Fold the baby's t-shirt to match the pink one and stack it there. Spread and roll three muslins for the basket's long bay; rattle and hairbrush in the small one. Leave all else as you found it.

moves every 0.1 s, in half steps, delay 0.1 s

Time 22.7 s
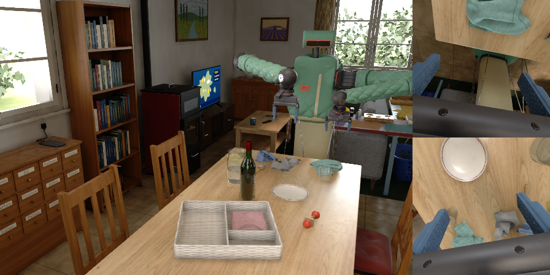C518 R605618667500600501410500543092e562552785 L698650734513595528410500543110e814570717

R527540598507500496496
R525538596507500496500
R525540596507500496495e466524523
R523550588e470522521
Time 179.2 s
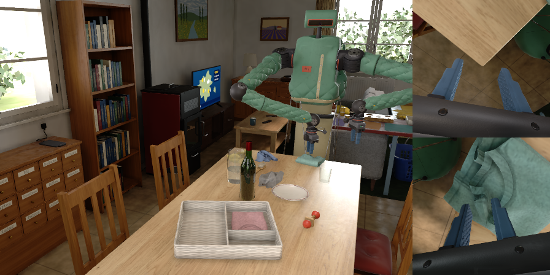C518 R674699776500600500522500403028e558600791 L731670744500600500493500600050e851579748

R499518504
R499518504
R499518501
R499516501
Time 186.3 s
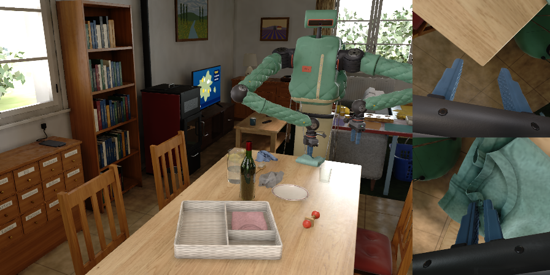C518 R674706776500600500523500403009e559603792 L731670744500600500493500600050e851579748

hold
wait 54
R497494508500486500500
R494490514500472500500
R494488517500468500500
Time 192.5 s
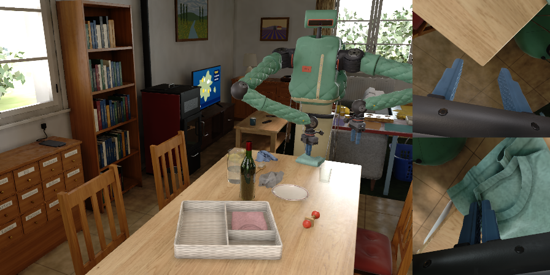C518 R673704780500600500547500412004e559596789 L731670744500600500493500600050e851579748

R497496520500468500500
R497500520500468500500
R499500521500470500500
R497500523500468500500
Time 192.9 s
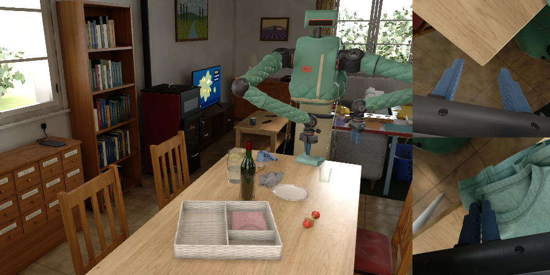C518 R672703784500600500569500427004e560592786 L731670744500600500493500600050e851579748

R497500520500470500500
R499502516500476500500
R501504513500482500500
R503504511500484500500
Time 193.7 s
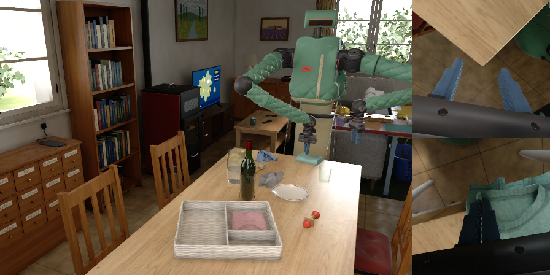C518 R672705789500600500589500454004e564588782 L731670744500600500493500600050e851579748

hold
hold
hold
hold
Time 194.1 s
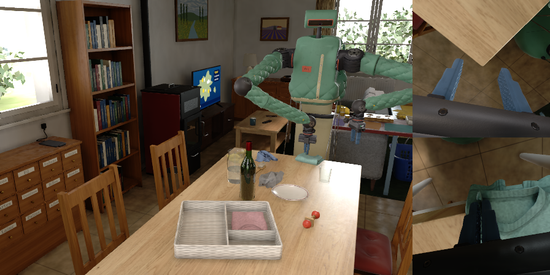C518 R673706790500600500590500457004e563590783 L731670744500600500493500600050e851579748

hold
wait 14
R499498501494498489500
R500498500490498479500
R500500500487500473500
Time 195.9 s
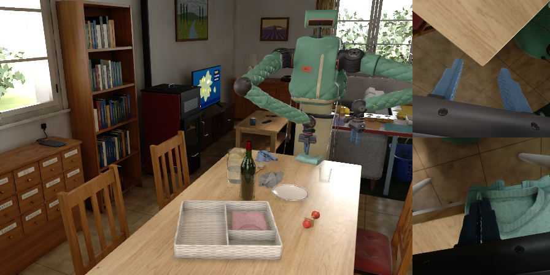C518 R673706790503600499590497457004e561591785 L731670743500600500493500600050e851579748

R499500499487500476504
R497498500492500486500
R500498503497500494508
hold
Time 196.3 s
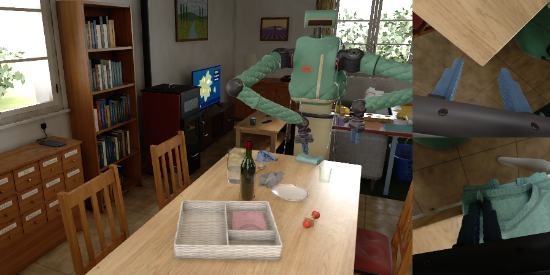C518 R672706789518598491589480458007e551594794 L730670744500600500492500600050e851579748

R499498501500500500506
hold
hold
hold
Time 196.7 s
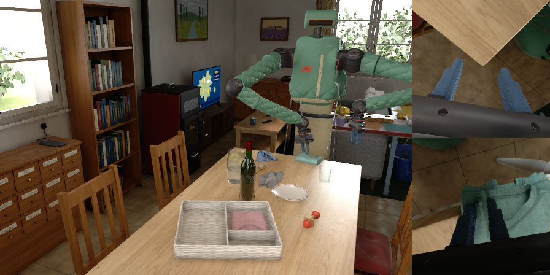C518 R673706789519598491589479458018e551594795 L731670743500600500492500600050e851579748

R499496504
R496484504
R493472504
R492464506
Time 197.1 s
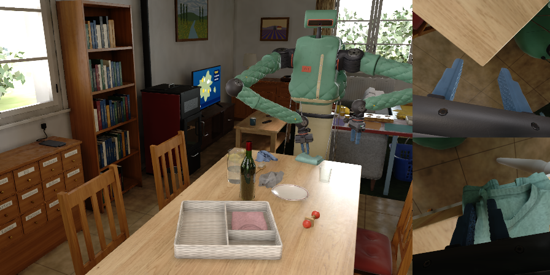C518 R672705789519598491589479458018e551593795 L731670744500600500493500600050e851579748

R493464507
R494464506
R493466504500504500503
R487476501501516501500
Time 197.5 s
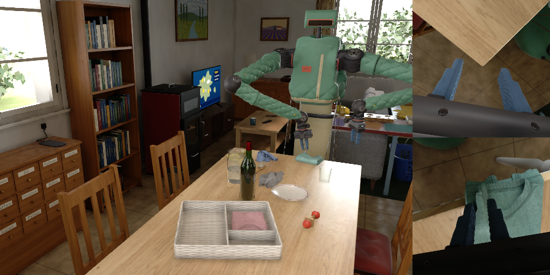C518 R671699790519598491589479458018e548588795 L731670744500600500493500600050e851579748

R483486500506528503500
R480492500507534504500
R482492499506534506505
R482490499504534504500
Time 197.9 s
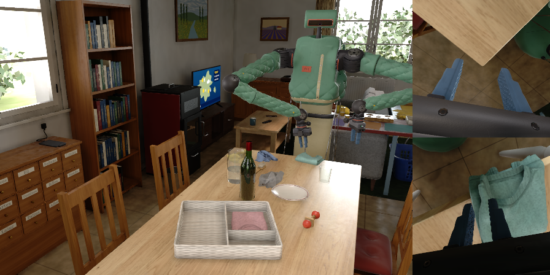C518 R667694790515598491580482443021e545588799 L731670744500600500493500600050e851579748

R480490497506534503503
R480492497506534503500
R482492499506536506503
R482492499506536506500e493502507
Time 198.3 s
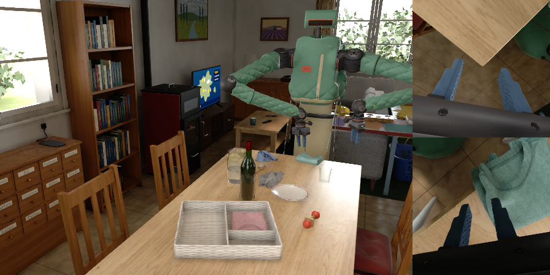C518 R663693789511599492563487424029e542591803 L731670744500600500493500600050e851579748

R482492499507534504500e492500508
R482490499506534503500
R480490500504534504505
R480490500506536506500
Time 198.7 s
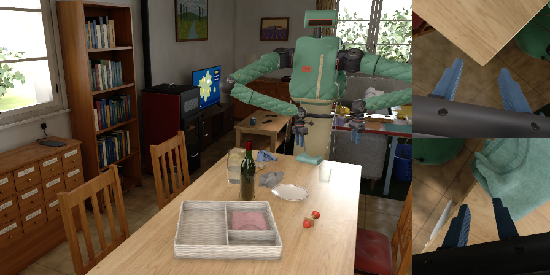C518 R660691788506600495545493411032e540592806 L731670744500600500493500600050e851579748

R483492500507534504503
R483492500507534504500
R483492500504532504500
R489494500503520503500
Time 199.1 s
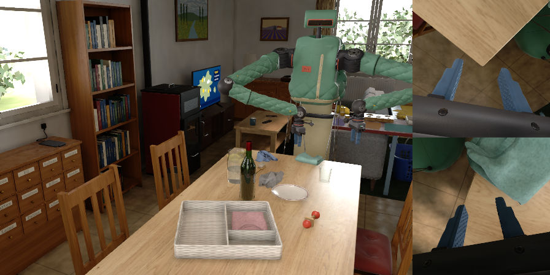C518 R656690788502600498520498402040e538594810 L731670744500600500493500600050e851579748

hold
hold
hold
R489482500500514500500
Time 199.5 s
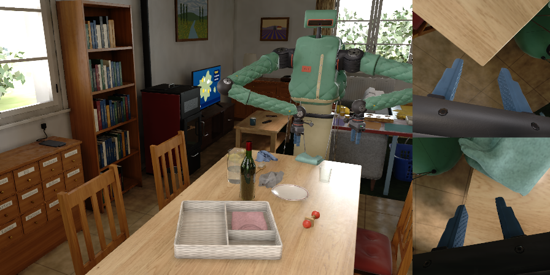C518 R654689787500600500508500400040e537595811 L731670744500600500493500600050e851579748

R477466497500526500500
R473460496499530501500
R473462496500532500500
R475462494500532500500
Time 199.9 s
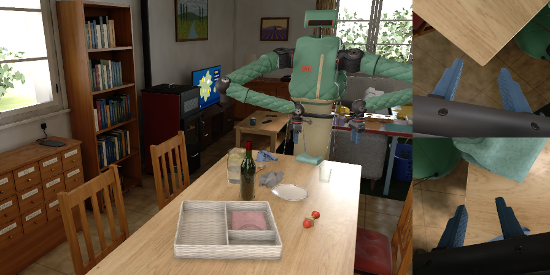C518 R651684786500600500493500400040e534593815 L731670744500600500492500600050e851579748

R475462494500532500500e479480521
R475462494500530500500
R475462494500530500500
R476460496500530500500
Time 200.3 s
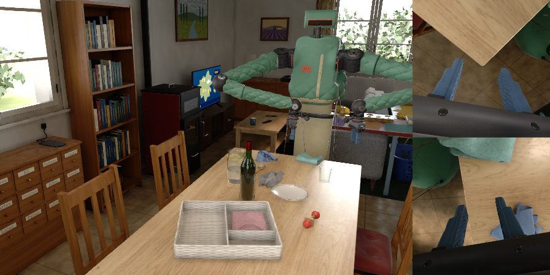C518 R645676785500600500470500405040e529590820 L731670744500600500493500600050e851579748

R476460496500532500500
R473460496500532500500
R472462494500530500500
R469458494499532501500
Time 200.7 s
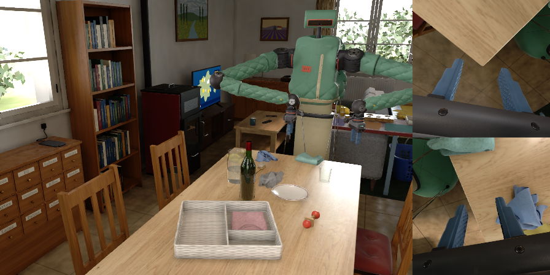C518 R640668783500600500448500414040e525587826 L731670744500600500493500600050e851579748

R466456494499534501503
R466454494500534500500e479470527
R463452494500534500500e480470528
R462450493500534500500
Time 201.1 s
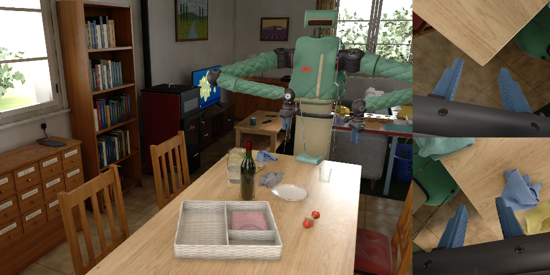C518 R633659781500600500429500430040e521582833 L731670744500600500493500600050e851579748

R463454494500534500500
R463452494500536500500
R465452496500534500503
R463452494500536500500
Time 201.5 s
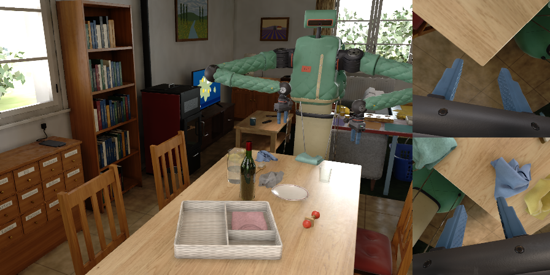C518 R625649779500600500413500450043e516577840 L731670744500600500493500600050e851579748

R462452493500536500500
R463452494500534500500e487474527
R465452493500534500503e489470523
R463452494500534500500
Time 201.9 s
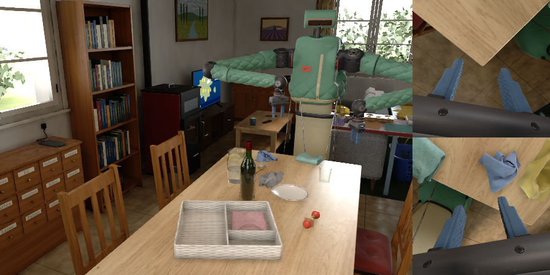C518 R617639778500600500403500474046e513571847 L731670744500600500493500600050e851579748

R463452494500536500500
R462452493500536500500
R466456494500532500500
R479470499500520500500
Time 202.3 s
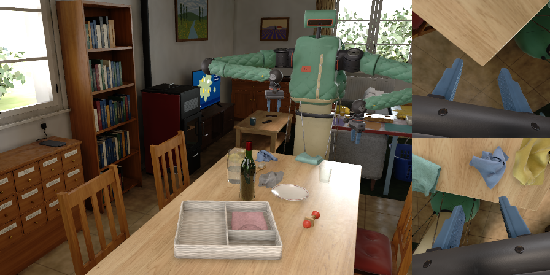C518 R610629776500600500400500501049e511566853 L731670744500600500493500600050e851579748

R492488503
hold
hold
hold
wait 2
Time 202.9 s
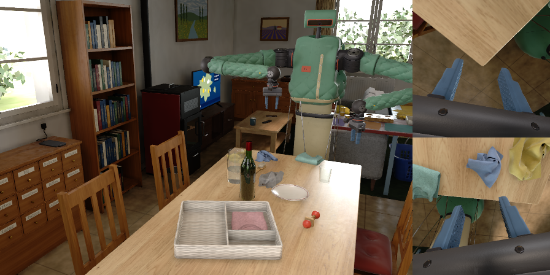C518 R607625775500600500400500509049e510564855 L731670744500600500493500600050e851579748

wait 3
L501498501
L503498500 B500498500
L506498500 B500497500
L504496501 B500497500
L506496500 B500496500
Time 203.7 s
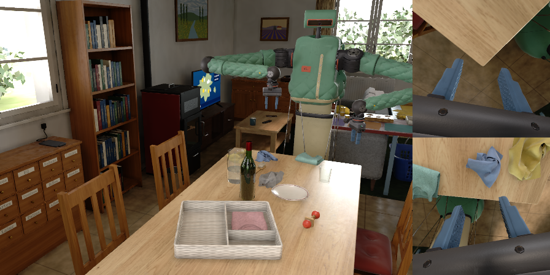C518 R607625775500600500400500509049e510564856 L731671743500600500493500600050e851579749

L508498497 B500494500
L511498497 B500494500
L513496496 B500493500
L513496496 B500493500
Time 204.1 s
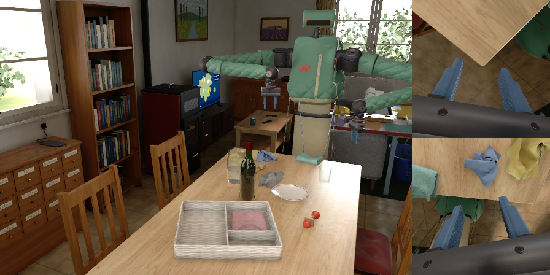C518 R605625776500600500400500509049e508564857 L731671744500600500493500600050e851577751

L514498494 B500492500
L517498494 B500491500
L517498494 B500490500
L518496493 B500489500
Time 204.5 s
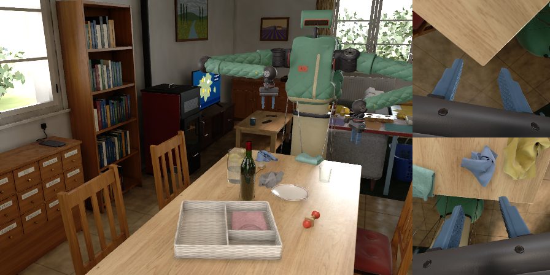C518 R602625778500600500400500509049e505564858 L731670743500600500493500600050e850575755

L520496492 B500488500
L521498493 B500488500
L521498493 B500488500
L525498492 B500487500
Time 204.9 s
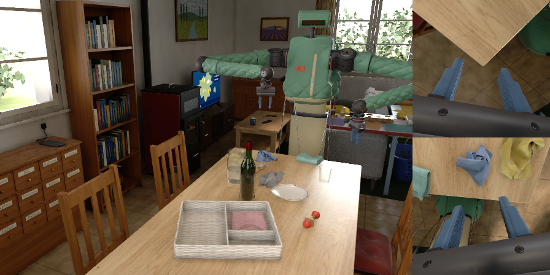C518 R598625780500600500400500509049e500564861 L731670743500600500493500600050e849573760

L525496492 B500486500
L527496490 B500485500
L524496490 B500485500
L525498489 B500485500
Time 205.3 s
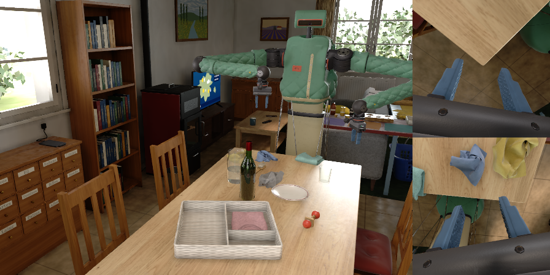C518 R592625782500600500400500509049e495564863 L731670743500600500493500600050e846569767

L528498489 B500485500
L530498487 B500484500
L530496487 B500483499
L530496487 B500483499
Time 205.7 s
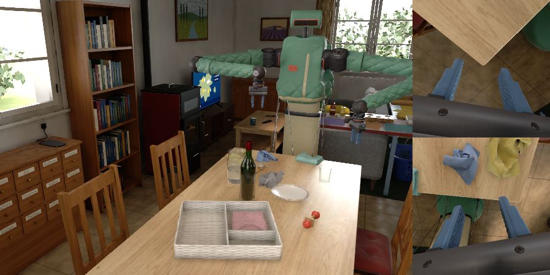C518 R586625785500600500400500509049e489564866 L731671743500600500493500600050e843566774

L528496489 B500483500
L531498489 B500483500
L533498487 B500483500
L531496486 B500482500
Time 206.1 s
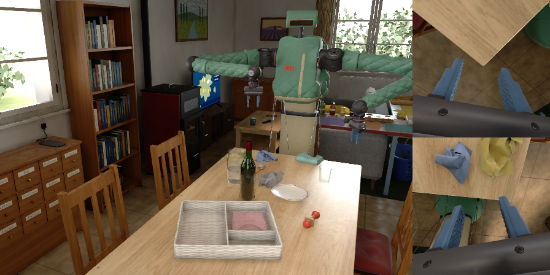C518 R580625788500600500400500509049e482564869 L731670743500600500493500600050e840562781

L531496486 B500482500
L530496487 B500483500
L533498487 B500482500
L533498487 B500482500
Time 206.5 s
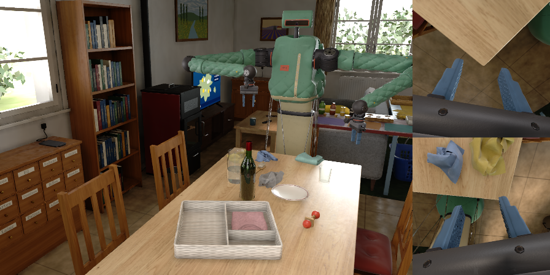C518 R573625792500600500400500510049e475564873 L731670743500600500493500600050e835559788

L533496487 B500482500
L530496487 B500483500
L531498489 B500483500
L528498489 B500483500
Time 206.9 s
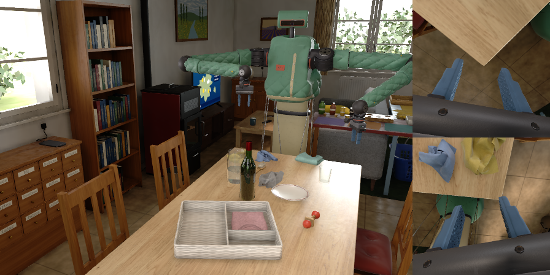C518 R565625795500600500400500510049e468564876 L731670743500600500493500600050e830556795

L530496487 B500483500
L530496487 B500483500
L528496489 B500484500
L528496489 B500484500
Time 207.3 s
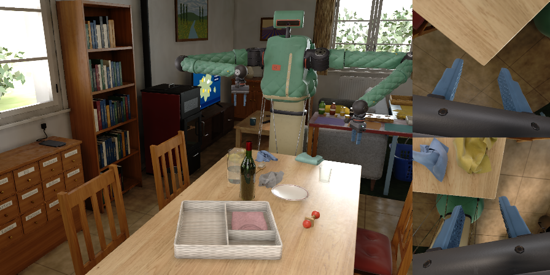C518 R560625798500600500400500509049e462564879 L731671743500600500493500600050e825553801

L528496489 B500485500
L525496489 B500485500
L524498490e503506503 B500486500
L524498490 B500486500
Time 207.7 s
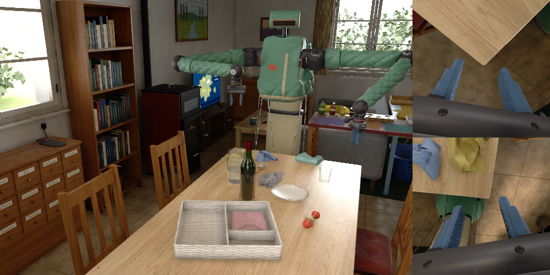C518 R553625801500600500400500510049e456564882 L731670743500600500493500600050e820551807

L524496490 B500487500
L524496493 B500487500
L521496493 B500488500
L518496493 B500489500
